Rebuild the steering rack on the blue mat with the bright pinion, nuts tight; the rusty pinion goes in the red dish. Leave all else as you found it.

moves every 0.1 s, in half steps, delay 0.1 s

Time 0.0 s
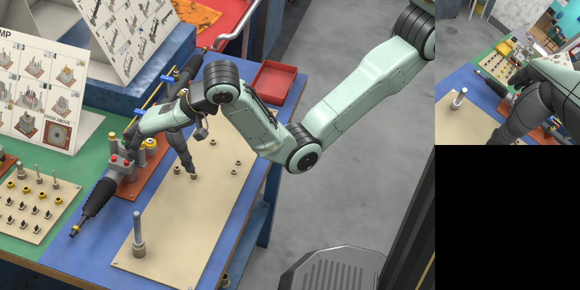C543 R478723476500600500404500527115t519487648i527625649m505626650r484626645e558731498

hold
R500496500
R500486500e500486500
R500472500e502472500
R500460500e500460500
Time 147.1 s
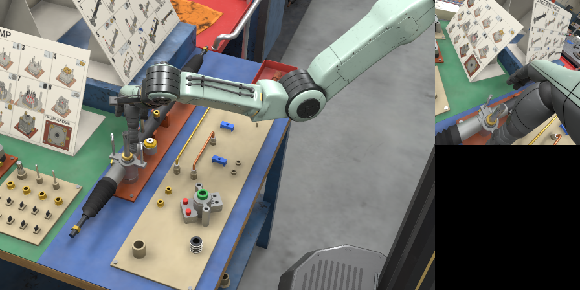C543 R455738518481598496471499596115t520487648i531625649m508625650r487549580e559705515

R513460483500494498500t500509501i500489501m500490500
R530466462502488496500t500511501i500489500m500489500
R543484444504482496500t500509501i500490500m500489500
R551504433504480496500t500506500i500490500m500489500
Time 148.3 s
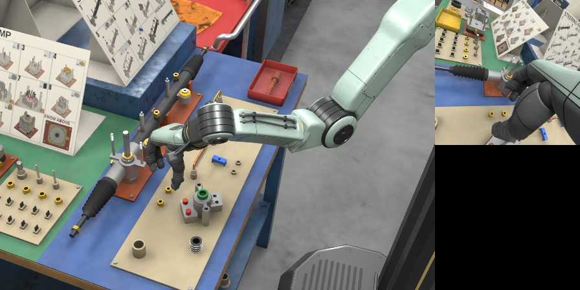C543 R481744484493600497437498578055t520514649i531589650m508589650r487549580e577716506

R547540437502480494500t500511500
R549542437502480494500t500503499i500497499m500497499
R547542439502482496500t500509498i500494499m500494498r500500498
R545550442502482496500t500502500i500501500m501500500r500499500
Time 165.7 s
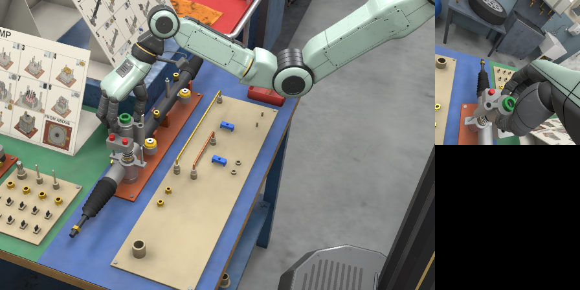C543 R454731518499600500420499439037t519529648i531585650m508585649r487552567e556705538

R500538500
R502548500
R502552500
R502550500
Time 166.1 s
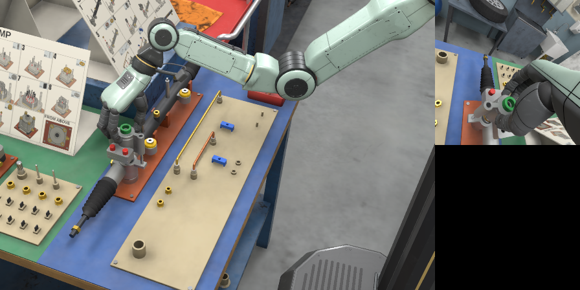C543 R454741518499600500421499439037t520529648i530585650m508585649r487552567e558707537

R502538500
R502524500
R502510500
hold
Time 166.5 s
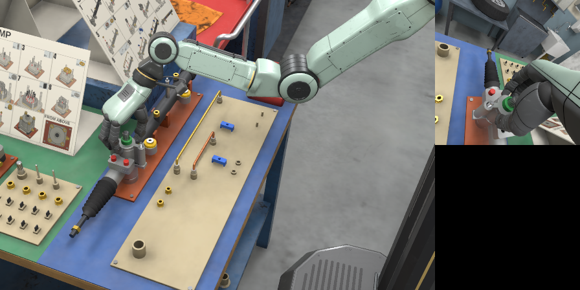C543 R454749518499600500421499439037t520529648i530585650m508585649r487552567e560709537

hold
R502502500t501513497i499493498m500493498
Rt500499500i500499500m500499500
Ri500501500m500501500
hold
Rt501500500i500501500m500501500
Rt501499500i500501500m500501500
Rt500495500i500505500m500505500r500500501
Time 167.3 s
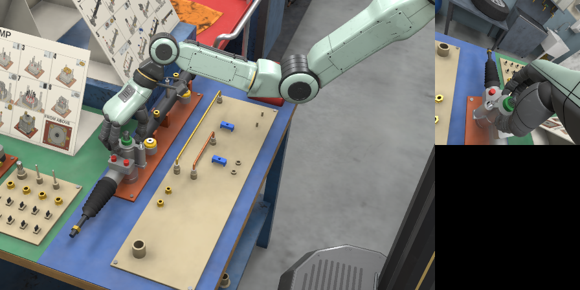C543 R454749518499600500420499439042t520527649i530587650m508587650r487552567e560709537

Rt500491500i500509500m500509500r500498505
Rt499492500i500507500m500509500r500499506
R498496500m500504500r500499506
R498474500i501500500m500499500r500499506
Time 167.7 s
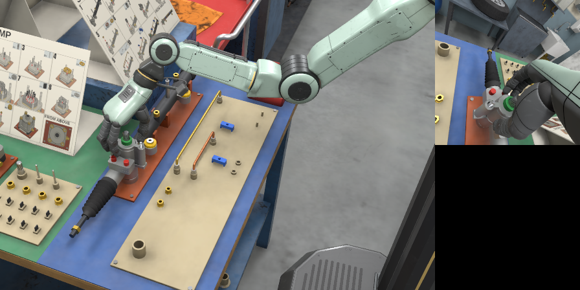C543 R454750518499600500420499439058t520519649i530595650m508596650r487551572e560709537

R500452500r500498505
R502446502r500498505
R502456502
R500474500
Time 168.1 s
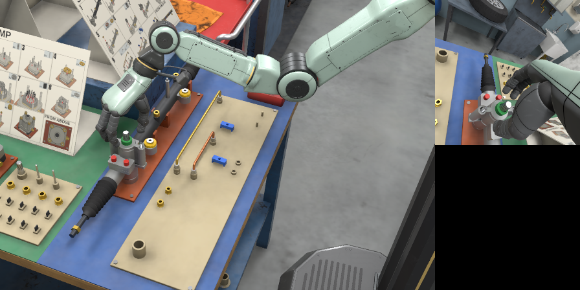C543 R454740518499600500420499440058t519517648i531595650m508595650r487549579e559708537

hold
hold
hold
hold
hold
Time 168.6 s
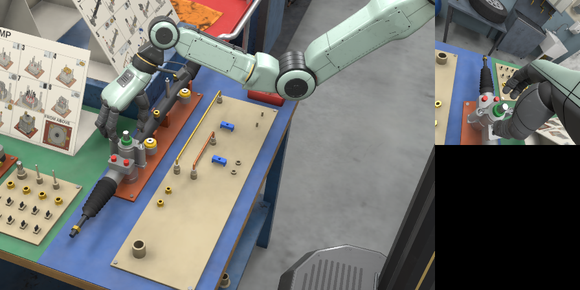C543 R454738518499600500420499439058t519517648i531595650m508595650r487548580e558707537

hold
R498502502
hold
R500500500
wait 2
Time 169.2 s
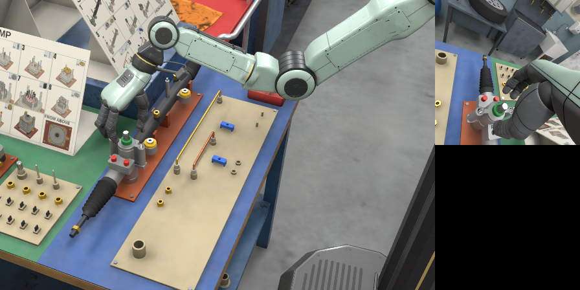C543 R454738518499600500420499439058t519517648i531595650m508595650r487548580e558707538

Rt500499500i499501500m500499500
Rt500493501i497509501m499489496
Rt500482501i494520501m498469477
Rt500475500i491525499m499461454
Rt500477498i493519498m501472448
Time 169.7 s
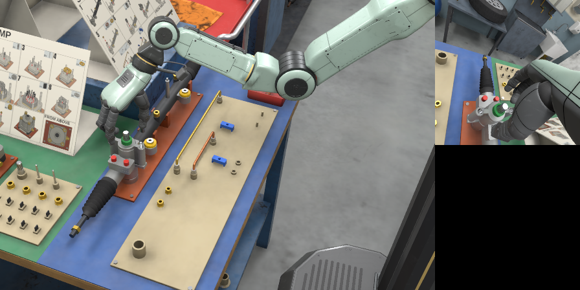C543 R454738518499600500420499439066t519506650i527609652m506572636r487548580e558707538

Ri494511497
Rm501499486
Ri499502499m501499495
hold
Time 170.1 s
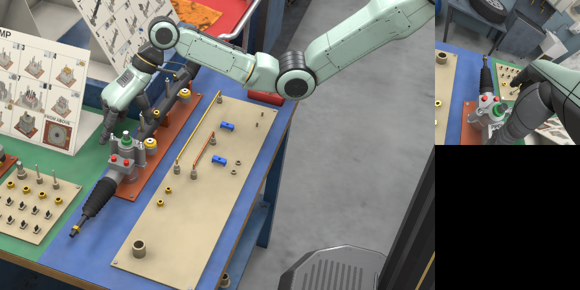C543 R454738518499600500420499439082t519488648i519625648m508553592r487548580e558707538

R502486498t500507501i500496501
R504464496t500511501i499493501
R511458487500498500500t500513501i499490502
R525476475t500512500i500490501
